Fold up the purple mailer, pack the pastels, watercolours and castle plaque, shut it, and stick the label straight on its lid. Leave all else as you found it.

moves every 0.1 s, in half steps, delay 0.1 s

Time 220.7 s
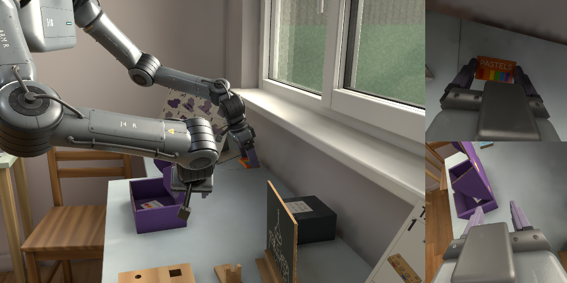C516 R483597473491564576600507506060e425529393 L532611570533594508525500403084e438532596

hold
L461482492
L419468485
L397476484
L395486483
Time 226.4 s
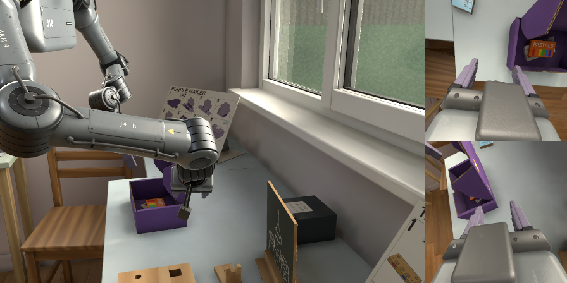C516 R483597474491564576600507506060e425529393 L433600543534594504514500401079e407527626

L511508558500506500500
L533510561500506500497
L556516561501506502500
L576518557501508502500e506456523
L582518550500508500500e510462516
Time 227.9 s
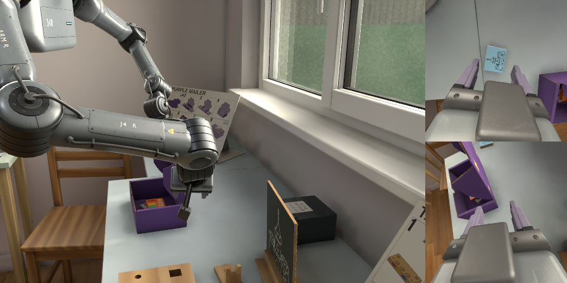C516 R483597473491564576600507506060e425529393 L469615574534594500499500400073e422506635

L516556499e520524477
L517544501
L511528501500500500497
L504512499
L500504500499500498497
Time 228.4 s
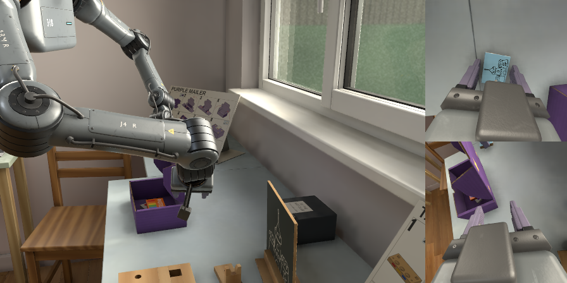C516 R483597473491564576600507506060e425529393 L473625573534594499499500400067e425510631

hold
L500500500500500500497
hold
L502500499500500500497
hold
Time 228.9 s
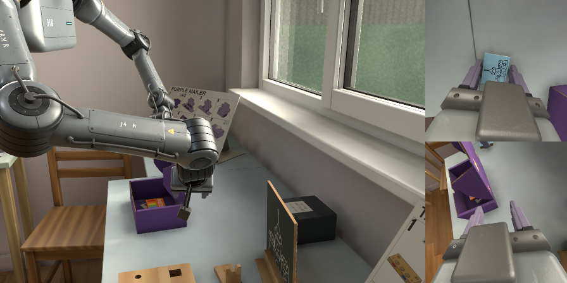C516 R483597473491564576600507506060e425529393 L473625573534594499499499400058e425511631

L498500501500500500497
hold
R500498500501500497487 L500496500500500500497
R503486495504500486500 L500476500
R504472492508500472500 L500450500
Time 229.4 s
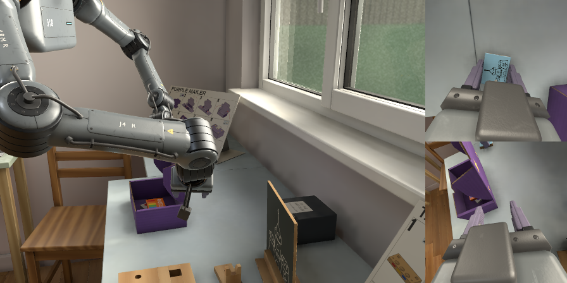C516 R483596473494564577600503506059e423529392 L473623573534594499499499400055e424510632

R503466491509500465500 L492426496
R502468493508500468500 L487418494
R503480495506502479500 L491444497
hold
R502498499
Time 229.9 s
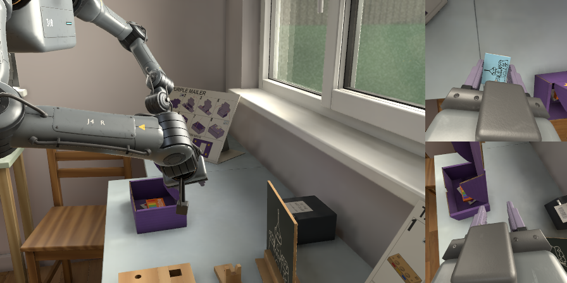C516 R484590471508559580598480505047e414527385 L471608573534594499499499400055e422503637

hold
L499500498
hold
R501494497502500493500 L480492490e503494501
R503478495506500479500 L444480472
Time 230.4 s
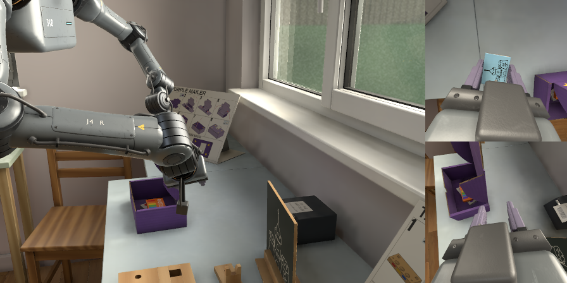C516 R484589471509558581597478505047e413527385 L469608572534594499499500400055e422503637

R501468491508500468500 L418474458
R501466489509500465500 L406480453
R503466491507500464500 L408484453
R506464494505502465500 L409486455e492520490
R506464492501506466500 L411486450e502524487
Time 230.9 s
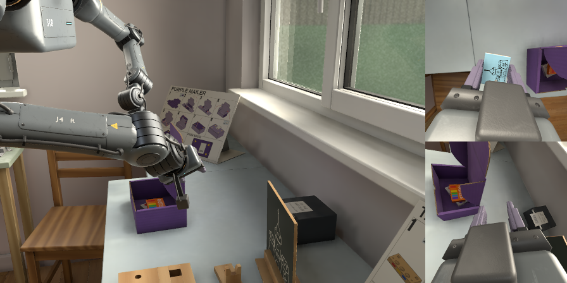C516 R485580469526547584586448502047e402524378 L445602559534594499499500400055e418506637

R506466492497510465500 L417486441500500500500e519530475
R503466491495510466500 L436490429e516550461
R503466491495510468500 L468492416e485582450
R505466490493510466500 L493496405e451602443
R506466492493510466500 L511498401e439604432
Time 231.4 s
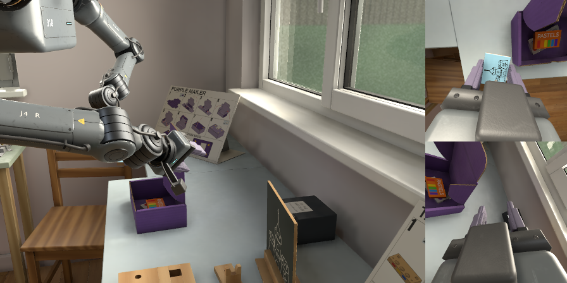C516 R486570467547539579565424498047e391520374 L432600538534594499499500400055e415524626

R504466492495510466500 L521498400e454592419
R504466492495510466500 L529496399e478578410
R506464492495510466500 L539498402e494562407
R506466492495510466500 L550500409e500552407
R506466492495510466500 L564506426e502538417
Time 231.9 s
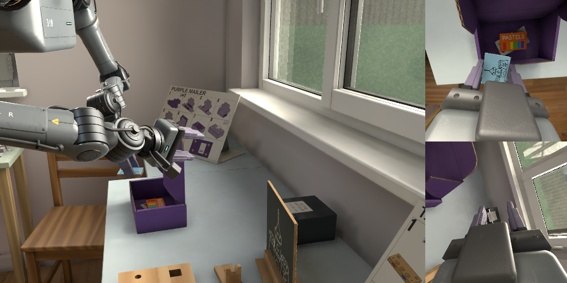C516 R487561465563526573540408498047e384519373 L440599514534594500499500400055e408542606

R504466492495510466500 L581516452
R504464492495510466500 L578536476
R504466494495512466500 L554568490
R504472494495510472500 L527578499
R501486497497504486500 L509560503
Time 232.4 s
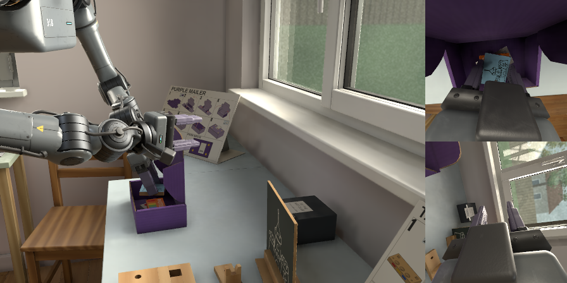C516 R489552462576508565509400501047e377521376 L457611505534594500500500400055e411548590

L503538501
L500520500
L500508500500500500516
hold
hold
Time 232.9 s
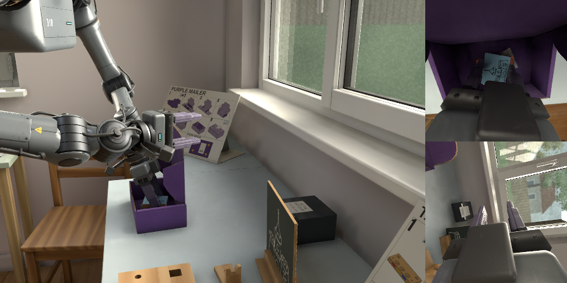C516 R489551462576505564506400501047e376521376 L457618505534594500500500400057e415547590

L500500500
hold
hold
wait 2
L500462500
L496424499500500500524
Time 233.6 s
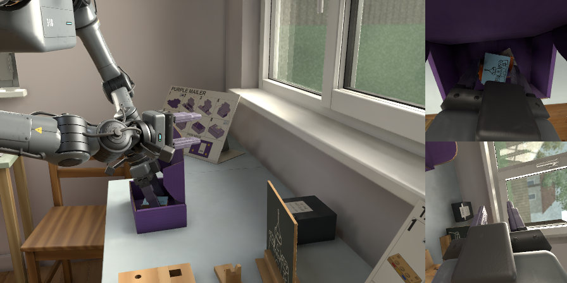C516 R489551462576505564506400501047e376521376 L458615505534594499499500400071e413547590

L480422503
L460440507
L444462517
R500500500 L436480528
L442490547503506501500
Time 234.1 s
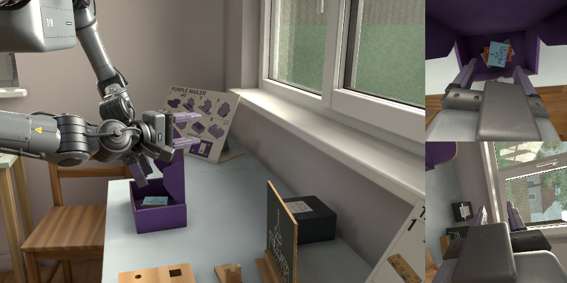C516 R489551462576505564506400501047e376521376 L446600508534594499499500400094e409546597

L453494562504514501500
L465498571507524502500
L473500577509530501500
L477500577511534502500
L482500578511534502500
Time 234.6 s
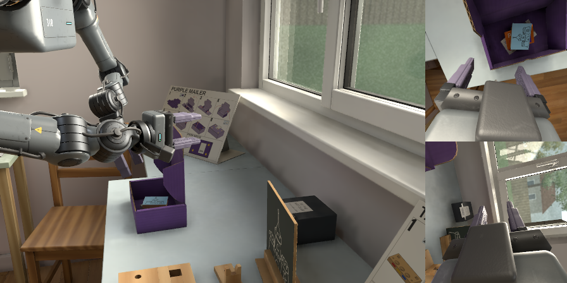C516 R489551462576505564506400501047e376521376 L437600525533594498480505402094e406538613

L484502577511534501500
L495502578511534501500
L517506575511534502500
L529512566509534503500e480466534
L548514549509534501500e508478512
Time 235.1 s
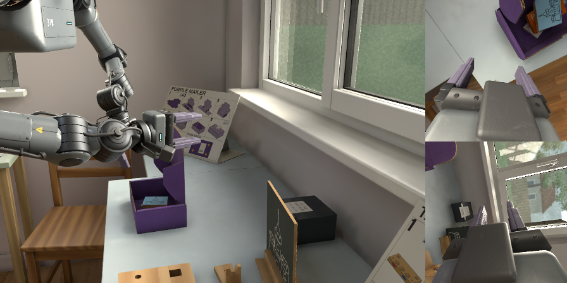C516 R489551462576505564506400501047e376521376 L436600546531595497449514415094e402524630

L572512533511532501500e523500494
L577514514511532502500
R497500503 L578516505511534502500
R491500530 L580516505511534501500
R482500561 L580514505511534501500
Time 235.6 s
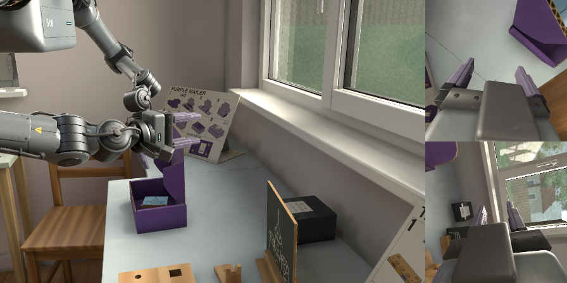C516 R488551464576505564506400502047e376523377 L458605552528596497423521440094e411524627

R479500577 L578514505511534502500
R479500575 L578514501509534501500
R480498572 L577516491509534501500
R478498573 L571520480509532501500
R480500572 L563522462494522502500
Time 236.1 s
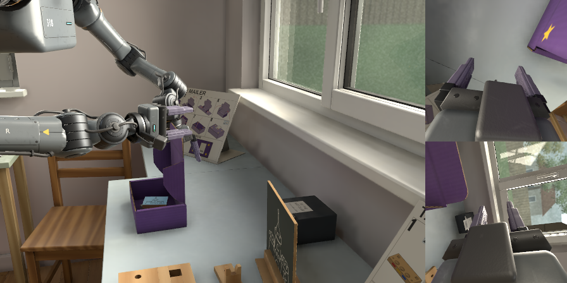C516 R482551485577505564506400501047e374534389 L479609551526597497408524470094e424526619

R480500572 L552526447478512503500
R479500575 L535526440470506504500e513508481
R479500575 L523526431465504503500
R481500574 L515524425463504504500
R480500572 L511524425463504504500
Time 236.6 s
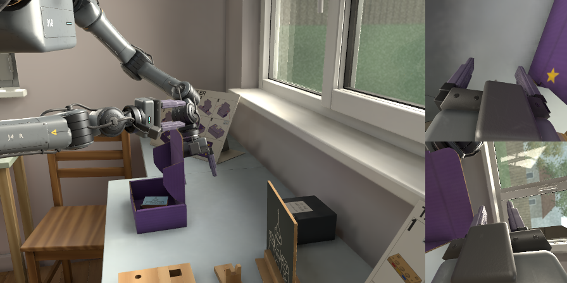C516 R477551505576505564506400501047e373544404 L489616534521593469405512473094e428529611

R480500572 L511524425463504504500
R482500567 L508526423463504504500
R489500542 L510524423463504504500
L510522429468502505500
L506514454480502503500
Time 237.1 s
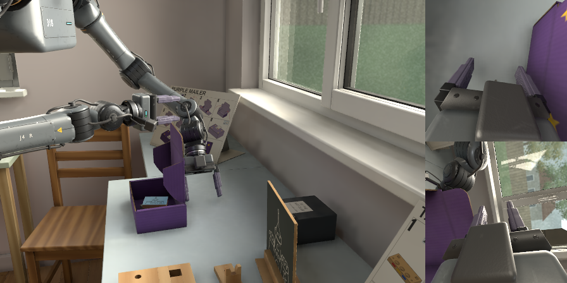C516 R473551519576505564506400501047e371548415 L492623514516578440403500474094e430536600

R501500497
hold
hold
R500500500
hold
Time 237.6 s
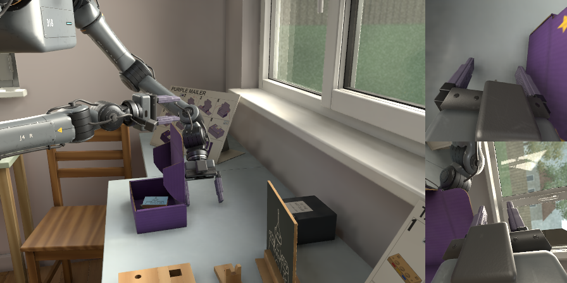C516 R473551519576505564506400501047e371548415 L492624512515576437403499475094e430537598

L500500500
hold
L499500498
hold
hold
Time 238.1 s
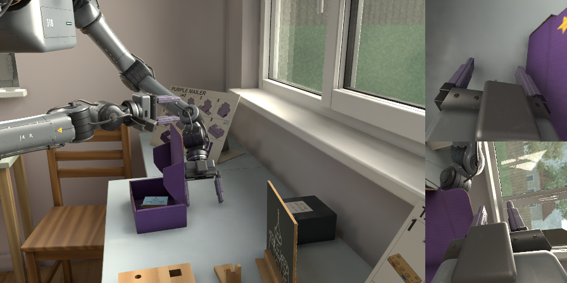C516 R473551519576505564506400501047e371548415 L492624512515577437403499475094e430537598

hold
R502516499 L486502496
R499528498 L475502494500498500500
R485524494 L477502495
R470516491
R463512489
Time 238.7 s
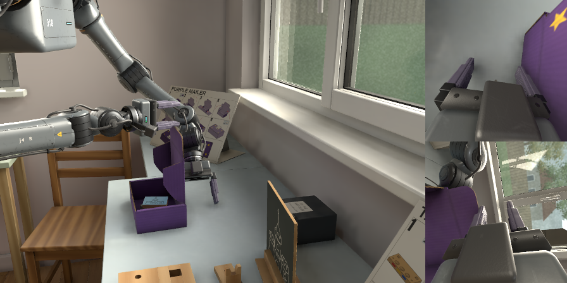C516 R471555518576505564505400501047e369547414 L488624511516577438403499474094e427538599

R463518489 L500500500
R463528489
R468536492498498507500
R477542493494498519500
R486550496489500531500
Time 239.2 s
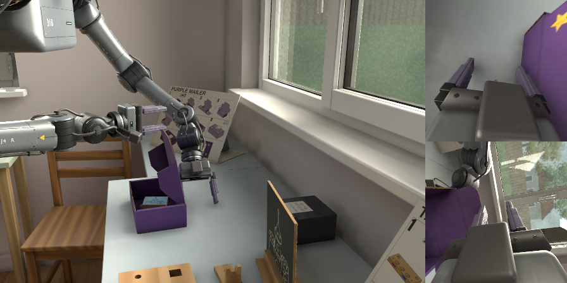C516 R462558515576505565506400500044e363544410 L488624511516577438403499474094e427537599

R493552498487500538500
R498538501489500537500
R498534501489500537500 L500498500
R496532499489500537500
R493534498489500537500e510508511 L498500501
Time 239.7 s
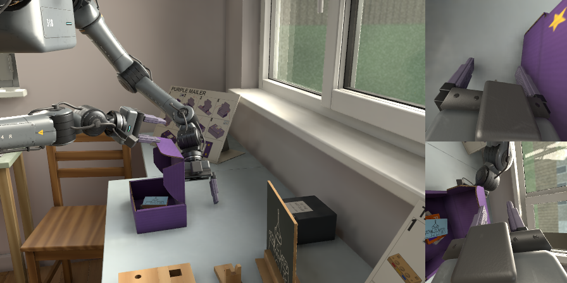C516 R460568515569536563538408510047e364545412 L488624511516576438403499474094e427538599

R491534497491500537500e514508510
R489536498491500537500e522510508
R487538498489498537500e528512509
R485540499489498537500
R482540498489500537500
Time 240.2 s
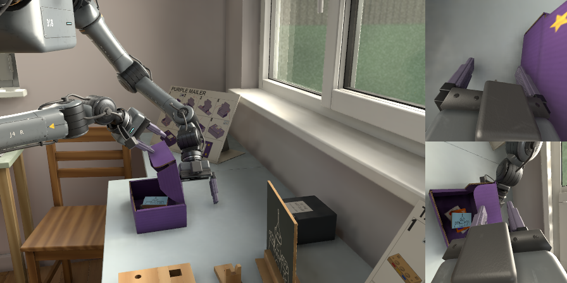C516 R457577514552562559566427518047e370547414 L488624511516577438403499474094e427538600

R478542497491500537500
R475544494491500535500
R470552491492500528500
R467572490492500522500
R470586491
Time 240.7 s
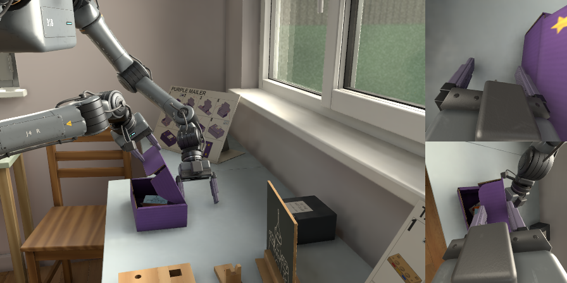C516 R451585512534577555583448522047e371549417 L490624511517577438404500473092e428537599

R478592492
R491590497
R503580501496502508525
R501544508496500518500e513516538
R496508501494500525500
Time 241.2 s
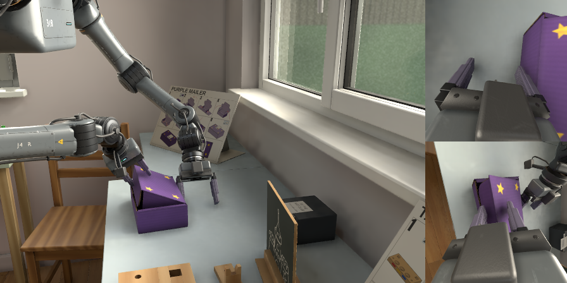C516 R444604511527581552586456524048e370549418 L488624511516576437403499474094e427538600

R491502497494500519500
R484506495
hold
hold
hold
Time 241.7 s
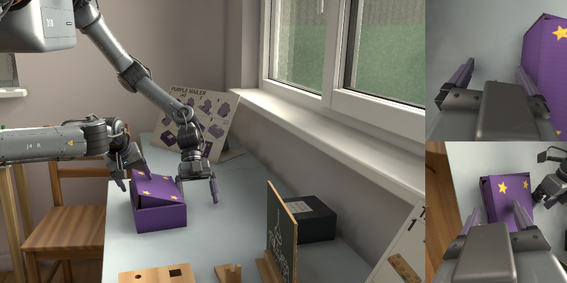C516 R442605510519585549591466525070e370550421 L488624511516577438403499474094e427538600

hold
hold
R500500500
L501500502
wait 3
R494514500
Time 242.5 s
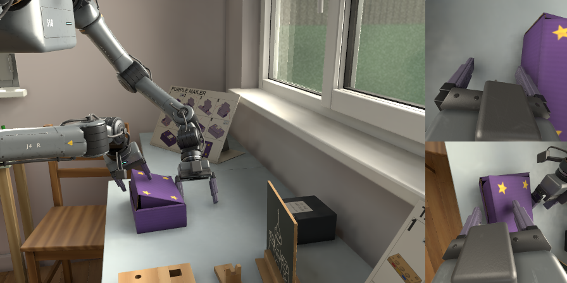C516 R442605510519585549591466525070e370550421 L488624511516577438403499474094e427538600

R490528501
R489536499
R492536501
R496530499
R498522501 L500494500500500500460
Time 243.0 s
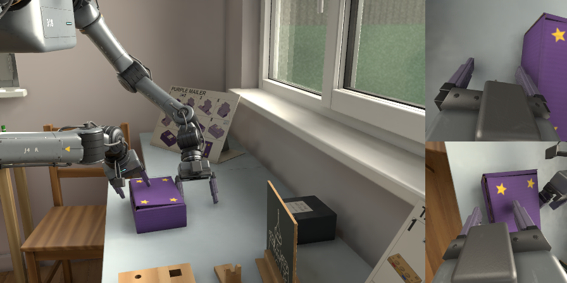C516 R440612510519585549591466525070e371549419 L488624511516577438403499474094e427538600

L504466501506498498460
R497504499 L510434505511496496460
R491470497 L501420508518494492500
R484438489498502501460 L480424509523490488500e494480538
R497442453501504489500e470476460 L451442510525490487460
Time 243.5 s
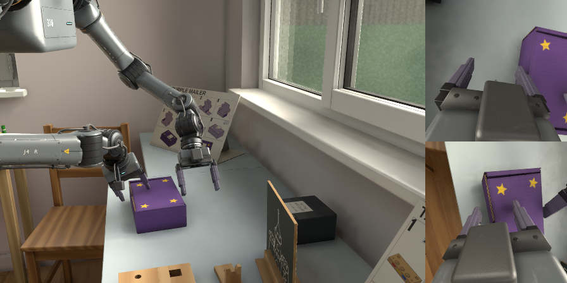C516 R440610510519585549590465525070e370549418 L489612512520581445404505471087e427535605

R516468416501504478500e467462427 L434460516525490487460
R529480397502506474500e469450413 L425472515526490489460
R531482397501506472500 L423476515526490489460
R535482402501506472500 L422478518527490487470
R540484404501508472500 L426480519525490487500
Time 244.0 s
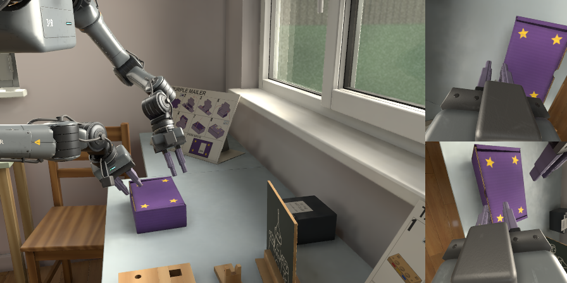C516 R445600486539578549582447520030e361535396 L469599516536589471410525465008e419534613

R553486413501508470500 L453488512515494493500
R570488426501506470500 L487496504506498498500
R590492449501506472500
R601498468501508472500
R604502488501508472500
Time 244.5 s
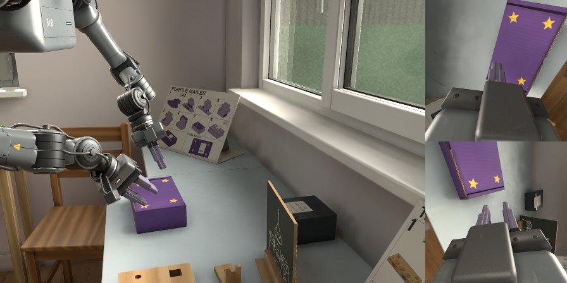C516 R464597467561564546566427515030e363532391 L461597518541589481412533465000e417534613

R604504501501506472500
R605504505501506472500
R606504502501508472500
R606506502501508472500
R605506505501506472500
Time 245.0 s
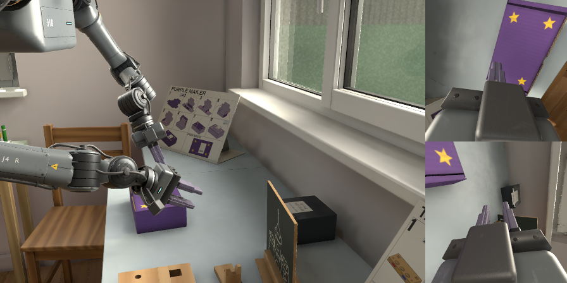C516 R493598467578545543545411510030e376544403 L461597518541589481412532465000e417534613

R605504505501506472500
R605504505501506472500
R605504505499506473500
R598504503500506475500
R559502501501506483500
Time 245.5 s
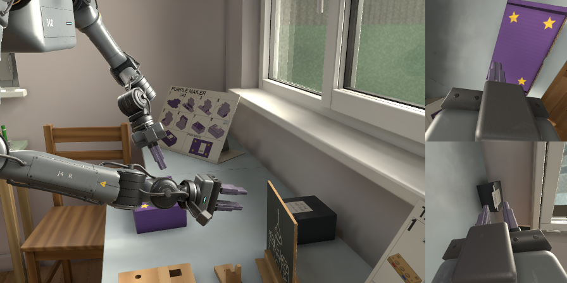C516 R522599468590522539521402507030e398551418 L461597518541589481412533465000e417534613

R517502501
hold
hold
hold
hold
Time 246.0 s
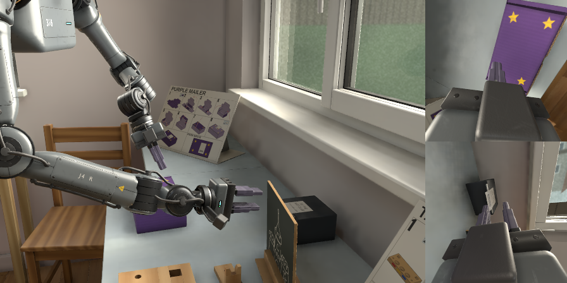C516 R527599468591517537516401506030e400551420 L461597518541589481412532465000e417534613

hold
L500500500
hold
hold
hold
R529532505500504500496 L500500500
